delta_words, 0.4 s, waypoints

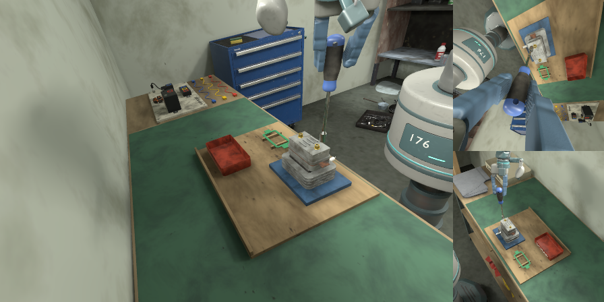R 164 137 447, 13 89 44, -96 0 28, 31. Base. Camera 1317, -9 57 82, 99 16 0

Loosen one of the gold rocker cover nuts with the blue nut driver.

R right 13 down 10 away 12 tipnear 2 ccw 3 tipleft 6 close 14
